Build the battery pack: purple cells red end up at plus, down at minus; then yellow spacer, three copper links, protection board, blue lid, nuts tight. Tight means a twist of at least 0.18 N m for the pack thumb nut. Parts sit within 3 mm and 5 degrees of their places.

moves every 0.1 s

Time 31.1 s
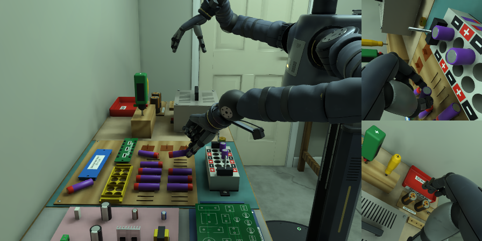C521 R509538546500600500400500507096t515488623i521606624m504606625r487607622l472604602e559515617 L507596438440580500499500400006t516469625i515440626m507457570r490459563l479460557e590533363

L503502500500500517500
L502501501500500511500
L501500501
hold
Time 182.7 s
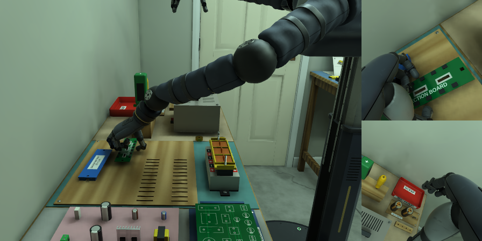C521 R509500546500600500400500507096t515488623i521606624m504606625r487607622l472604602e559478617 L457609464500599516600500500034t515487610i515419611m506457574r490460566l479461559e541528411

Lt501495496i501505497
hold
Lt500496499i500503499
Lt501495500i501505500
L500500500i501505500
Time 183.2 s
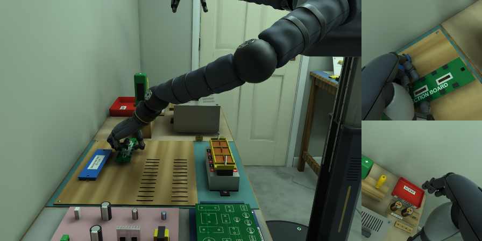C521 R509500546500600500400500507096t515488623i521606624m504606625r487607622l472604602e559478617 L457609464500599516600500500025t516481607i517426608m506457574r490460566l479461559e541528411

Lt500500499i500501500
Lt500498499i500502499m500500499r500500499l500500499
L500500500t499497499i500503499m500500497r500500497l501500497
L500493500t500496500i501504499
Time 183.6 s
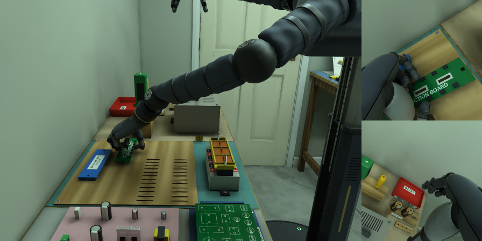C521 R509500546500600500400500507096t515488623i521606624m504606625r487607622l472604602e559478617 L457608464500599515600500500025t516481607i516426608m507457572r490460564l479461557e541528411

L503484499t500496499m500500497r500500497
L515474493m500500497r500500497l501499498
L529468487m500500497l500500498
L540470482m500500497r500500497l500500498
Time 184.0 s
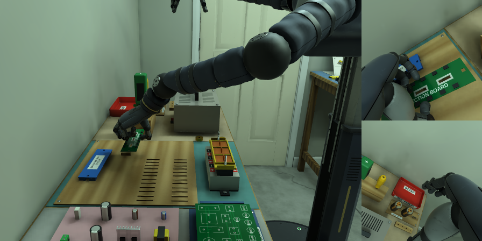C521 R508500546500600500400500507096t515488623i521606624m504606625r487607622l472604602e559478617 L465597460499599515600501500025t516481607i517426608m507456568r490460561l479461555e544524401

L546476481m500500497r500500497l500500498e526484458
L548482479e528484461
L549485479500501499500m500499498r500499498l500499499
L550488479
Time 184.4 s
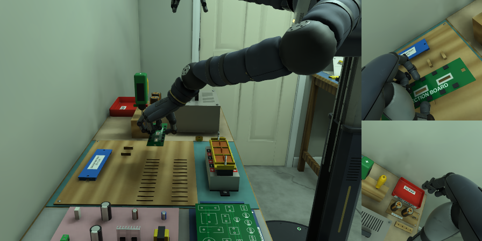C521 R509500546500600500400500506096t515488623i521606624m504606625r487607622l472604602e559477617 L486589451499599515600501499025t516481607i517426608m507456566r490459558l479460553e557518384

L550490479
L551492478m500500499r500498499l500499499
L551493478
L551495478
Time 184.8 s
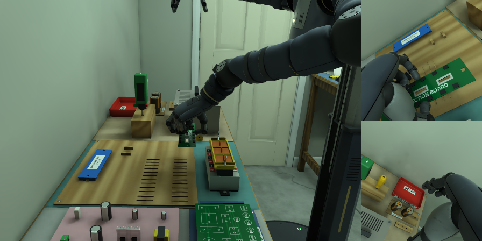C521 R509500546500600500400500507096t515488623i521606624m504606625r487607622l472604602e559477617 L508586442499599515600501499025t516481607i517426608m507456565r490458557l478459552e573511372

L549497479
L545500481
L539502484
L527503489
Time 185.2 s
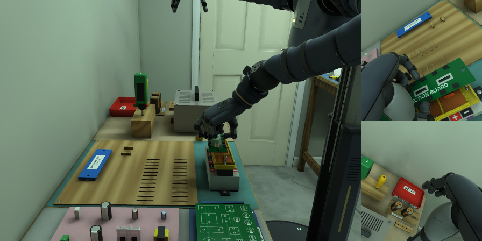C521 R509500546500600500400500507096t515488623i521606624m504606625r487607622l472604602e559477617 L525585434500599515600501499025t516481607i517426608m507456564r490457557l478459552e588503365

L516503493
L507502497
hold
hold
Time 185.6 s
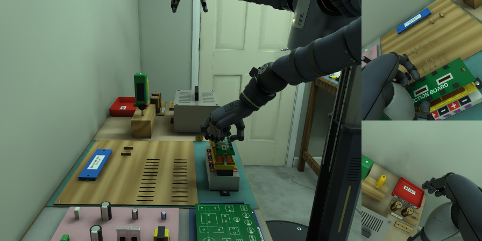C521 R509500546500600500400500507096t515488623i521606624m504606625r487607622l472604602e559477617 L529586433500599515600500499025t516481607i517426608m507456564r490457557l478459552e591501364

L500500500
hold
L500500500500499501500
L500500499500498501500
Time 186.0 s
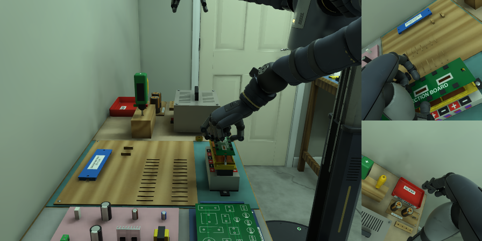C521 R509500546500600500400500507096t515488623i521606624m504606625r487607622l472604602e559477617 L529586432499599515600501500025t516481607i517426608m507456564r490457557l478459552e590501364

hold
L500501500
L500503500
L501504500
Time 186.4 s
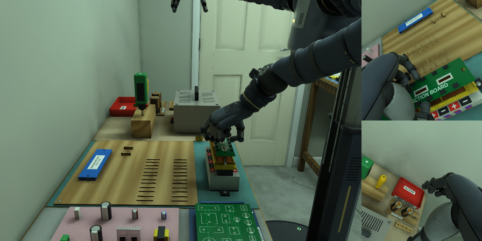C521 R509500546500600500400500507096t515488623i521606624m504606625r487607622l472604602e559477617 L529587432499599516600501501025t516481607i517426608m507456564r490457557l478459552e590501364

L501505500
L500505500
hold
hold
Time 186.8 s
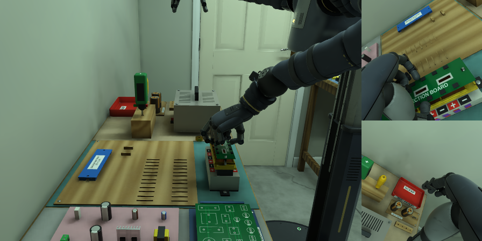C521 R509500546500600500400500507096t515488623i521606624m504606625r487607622l472604602e559477617 L529589432499599515600501501025t516481607i517426608m507456564r490457557l478459552e590502364

hold
L500504500499500501500
L500508500
L500508501
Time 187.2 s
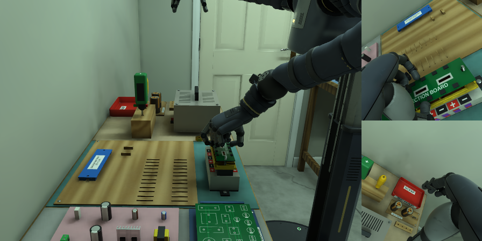C521 R509500546500600500400500507096t515488623i521606624m504606625r487607622l472604602e559477617 L529591432498599515600502501025t516481607i517426608m507456564r490457557l478459552e589503364

L500505501
L500504500
L500503499
L500502500
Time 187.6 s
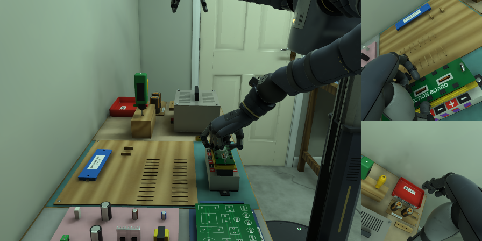C521 R509500546500600500400500507096t515488623i521606624m504606625r487607622l472604602e559477617 L529593432498599515600502501025t516481607i517426608m507456564r490457557l478459552e589504365

hold
hold
hold
L500500500501500500500
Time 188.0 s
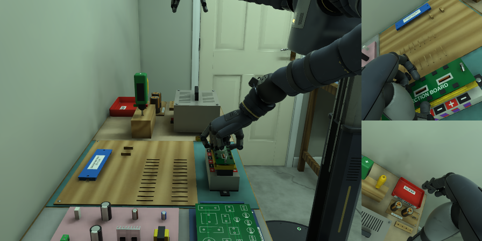C521 R509500546500600500400500507096t515488623i521606624m504606625r487607622l472604602e559477617 L529593432498599515600502501025t516481607i517426608m507456564r490457557l478459552e589505365

L501501500t501497499i500503499
L501501499501500500500t500499500i500501500
Lt499501500i500499500
Lt499502501i500498500
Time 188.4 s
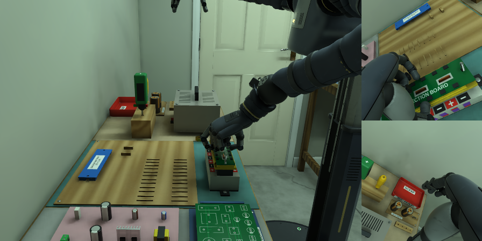C521 R509500546500600500400500507096t515488623i521606624m504606625r487607622l472604602e559477617 L529593432498599516600502501026t516481607i517426608m507456564r490457557l478459552e589504365

Lt499504502i500496500
Lt499505503i499495502
L500500500t498507505i498494505m500501504r500500503l500501503
Lt498507505i498496504m500500506r500500504
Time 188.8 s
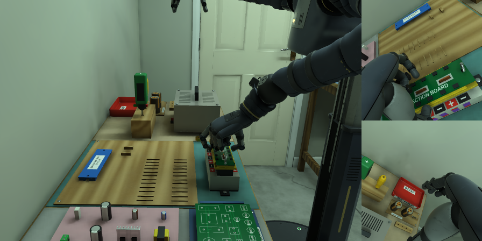C521 R509500546500600500400500507096t515488623i521606624m504606625r487607622l472604602e559477617 L529593432498599516600502501034t515487611i515419612m507456566r490458559l478460553e589504365

Lt500503502m500500506r499500504
Lm500500506r500503504l501502503
L500498500t501498498i500501499r500502504l501502503
L500491500t500499499l501501503
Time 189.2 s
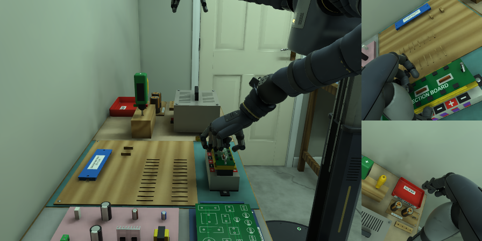C521 R509500546500600500400500507096t515488623i521606624m504606625r487607622l472604602e559477617 L529592432498599516600502501035t515488611i515419612m507456573r490460564l479462557e589504364

L500484500r500500502
L500479501r500500502
L500479501m500500501l500500501
L500486500
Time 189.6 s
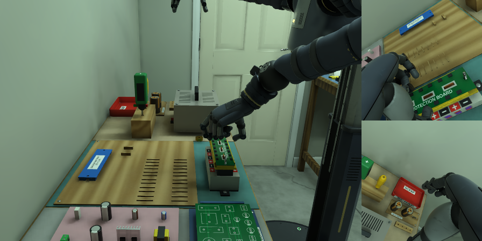C521 R509500546500600500400500507096t515488623i521606624m504606625r487607622l472604602e559477617 L529584432498599516600502501035t515488611i515419612m507457574r490460566l479462559e591500363

L500495500l500499501
hold
hold
Lt501500501i500499502
Lt501504506i501493508m499499511
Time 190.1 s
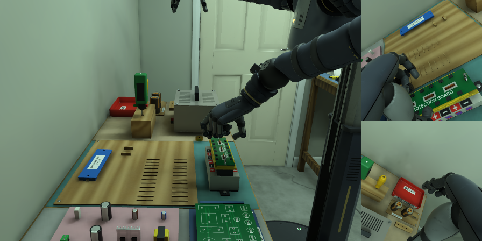C521 R509500546500600500400500507096t515488623i521606624m504606625r487607622l472604602e559477617 L529584432498599516600502501036t515488611i515418613m506457575r490460566l479461559e592499363

Lt503512511i504484512m498487533
Lt500519511i504479510m499456547
Lt498519506i506484504m501442538
Lt501513502i506493501m502456518
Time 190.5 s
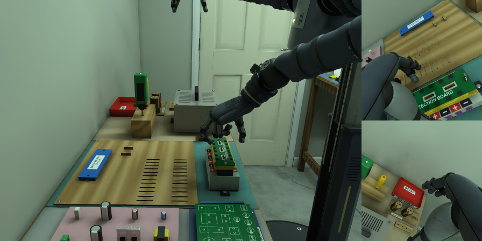C521 R509500546500600500400500507096t515488623i521606624m504606625r487607622l472604602e559477617 L529584432498599516600502501091t515508623i520396624m505410625r490460566l479461559e592499363

Lt500505500i505498500m501477502
Lt500502500m500490500
Lm500493500
Lt499499500i500501500m500501500
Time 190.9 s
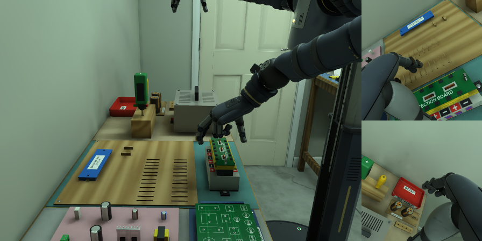C521 R509500546500600500400500507096t515488623i521606624m504606625r487607622l472604602e559477617 L529584432498599516600502501096t515512623i524394624m506394626r490460566l479461559e592499363

L494498501t499491501i500509501m500511499
L484497502499500500500t500484501i500513501
L470497503498500500500t500485501i500514501m500512500e480509506
L457499504498500500500t500488500i500512500m500511500
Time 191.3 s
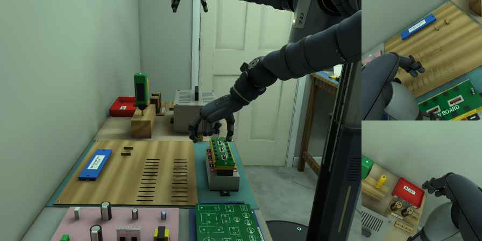C521 R509500546500600500400500507096t515488623i521606624m504606625r487607622l472604602e559478617 L520583433498599514600502501073t515496625i524409626m506408625r490460566l479461559e588502364

L450501505498501500500t500497500i500502500m500504500r500500499
L449503506497501500500t500492500i500504500m500506500r500500497l500500498
L449503506497501500500t500498500i500499500m500501500r499500500l500501500
L450503506497500500500t500494500i500503500m500503500r499500500l500500499
